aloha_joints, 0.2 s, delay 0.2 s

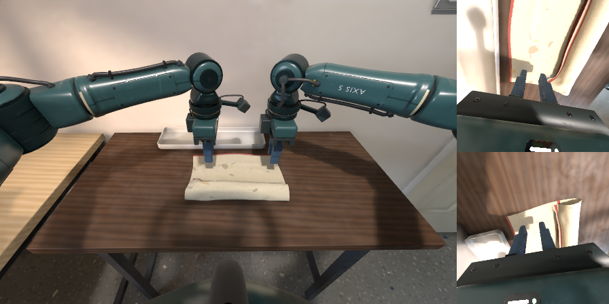R joints 96 31 -93 91 -84 91 -29, 487 -119 56, -1 0 -100, -100 1 1, 26. L joints 93 19 -88 85 92 -94 -26, 491 50 57, 1 1 -100, -100 3 -1, 26. Torso joints 255. Base. Head 0 41. Camera 113 0 391, 75 0 -66, 0 -100 0
[1.622, 0.338, -1.533, 1.484, 1.602, -1.638, -0.453, 0.23, 1.677, 0.535, -1.615, 1.590, -1.465, 1.588, -0.503, 0.23, 0.255, 0.000, 0.000, 0.000, 0.000, 0.717]

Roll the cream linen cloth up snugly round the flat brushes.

[1.629, 0.256, -1.525, 1.255, 1.590, -1.650, -0.600, 0.23, 1.678, 0.449, -1.614, 1.363, -1.470, 1.602, -0.643, 0.23, 0.255, 0.000, 0.000, 0.000, 0.001, 0.716]
